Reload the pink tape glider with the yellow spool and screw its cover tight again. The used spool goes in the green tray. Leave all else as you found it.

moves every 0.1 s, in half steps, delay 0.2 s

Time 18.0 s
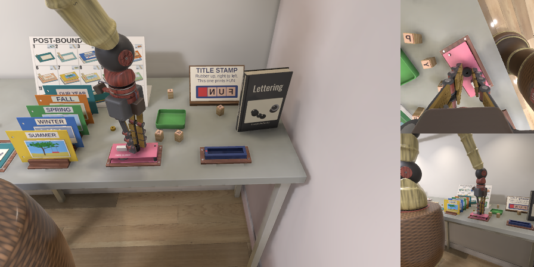C541 R454628385500600500479501402020e416471341

R500496500500426500509
R498496499500466500500
R499496497500490500500
hold
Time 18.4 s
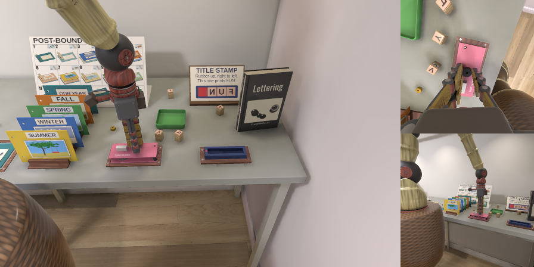C541 R454628385500600500531500405022e416471342

hold
hold
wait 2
R498498499500546500500
R498496499500592500500
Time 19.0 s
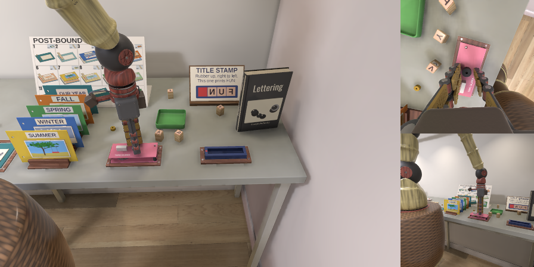C541 R454628385500600500534500406029e416471341

R498496499502614501500
R499496497502614501500
R499498497500614500500
R499498497500608500486
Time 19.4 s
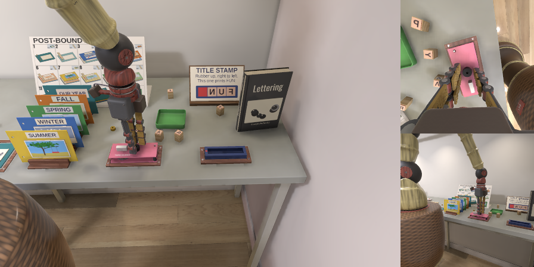C541 R454628385500600500463500407029e416471341

R498498499500572500500
R498498499500534500500
R498496499500510500500
R498496499500496500500
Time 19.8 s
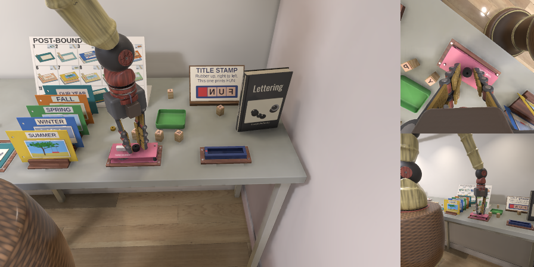C541 R454628385500600500421500439027e416471342

R499496497501454498500
R498496499501412498500
R498496499500390500500
R498496499500386500500
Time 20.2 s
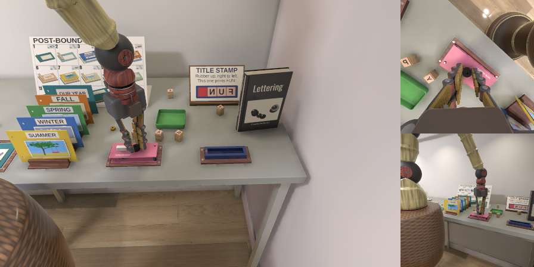C541 R454628385501600500442501418020e415471341

R499496497500386500500
R499496497501392498510
R499496497501426498509
R498496499500464500500
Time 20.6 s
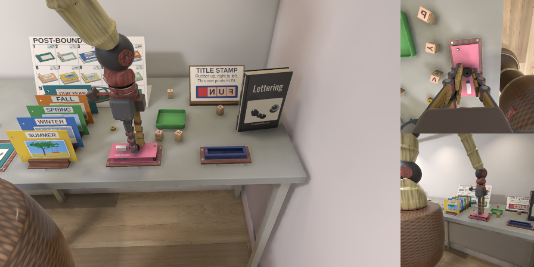C541 R454628385500600500518500402020e416471341

hold
R498498499500506500500
R499498497500546500500
R499496497500588500500
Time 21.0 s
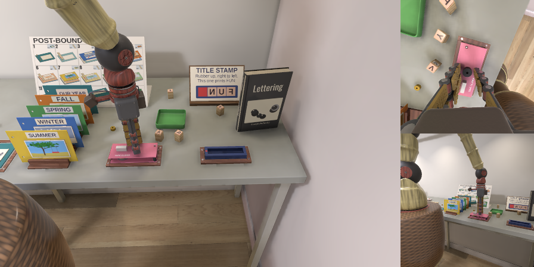C541 R454628385500600500532500405029e416471341

R499496497500610500500
R498498499500614500500
R498498499502614501500
R498496499502608501486
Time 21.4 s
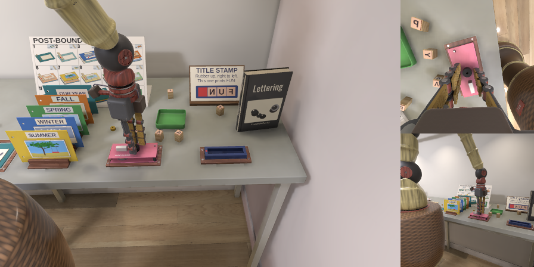C541 R454628385500600500473500404029e415471341

R499496497500574500500
R499496497500534500500
R498498499500510500500
R498498499500496500500
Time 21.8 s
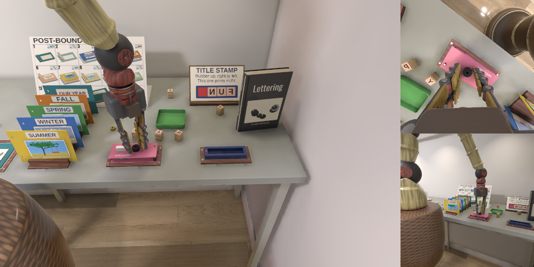C541 R454628385500600500421500438029e415471341

R498498499500454500500
R500496500500412500500
R498496499500390500500
R499496497501386498500
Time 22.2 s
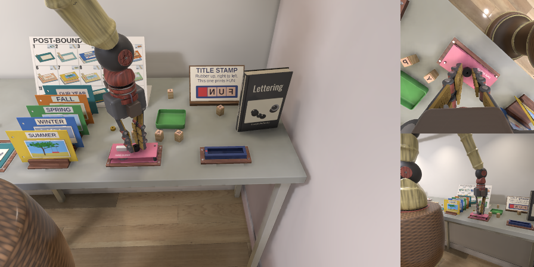C541 R454628385500600500442500418020e416471341

R499496497501384498500
R499496497498392499510
R498496499498426499509
R498496499500466500500
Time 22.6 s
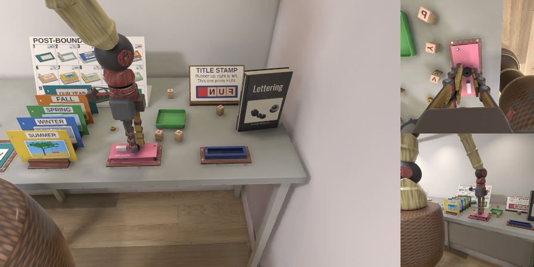C541 R454628385500600501510501400020e415471341

hold
R499496497500506500500
R498498499500546500500
R500498500500586500500
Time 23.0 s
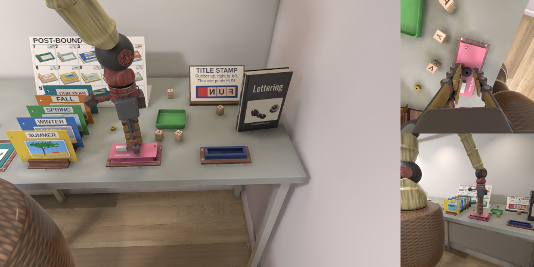C541 R454628385500600500532500405029e415471341

R498498499500610500500
R499496497502614501500
R499496497502614501500
R499496497500608500486
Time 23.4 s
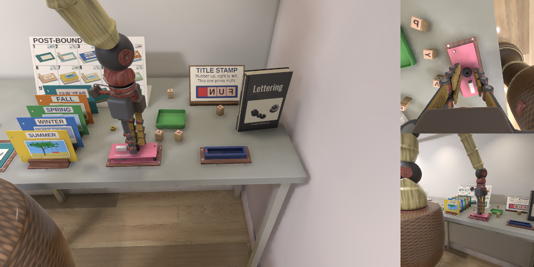C541 R454628385500600500463500407029e415471341

R498498499500574500500
R498498499500534500500
R498496499500510500500
R498496499500494500500
